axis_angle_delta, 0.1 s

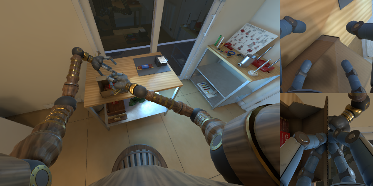R 653 144 226, 67 72 -17, 65 -47 60, 2, tips 0 -10 179, 13 1 178, 1 11 178, -11 -1 178. L 853 160 145, 3 -73 -68, 50 -58 64, 109, tips 0 64 179, 65 0 179, 0 -65 179, -65 0 179. Base. Camera 109 -9 756, 58 -8 -81, -13 -99 0

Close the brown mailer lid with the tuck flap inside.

right position: 0.1 0.0 -0.8; rotation: 0.20 -0.98 -0.09 3.1; gripper: 0.0; thumb: 0.0 1.6 -1.0; index: -1.9 -0.9 -1.2; middle: -0.5 -2.3 -1.5; ring: 2.2 0.4 -1.4
left position: -0.5 -1.6 -1.5; rotation: -0.62 0.77 -0.14 1.0; gripper: 11.0; thumb: 0.0 -0.1 0.0; index: 0.0 0.0 0.0; middle: 0.0 0.0 0.0; ring: 0.0 0.0 0.0
base: 0.0 0.0 0.0
